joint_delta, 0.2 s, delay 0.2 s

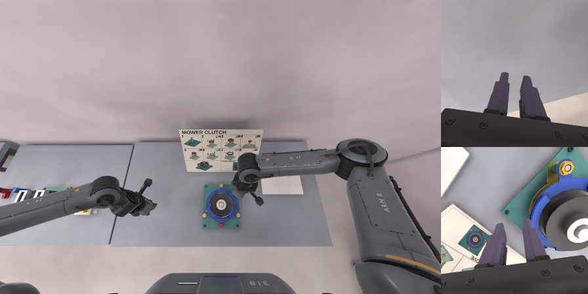R joints 71 25 -108 114 -73 -26 123, 310 -92 160, 0 0 -100, -82 57 0, 28. L joints 75 73 -120 130 -55 -31 -72, 239 326 158, 0 0 -100, -50 -87 0, 20. Torso joints 643. Base. Head 0 67. Camera 218 0 902, 39 0 -92, 0 -100 0

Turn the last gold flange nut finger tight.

R516674468622527468432500 L502501501502496501503500 T498 B500500500
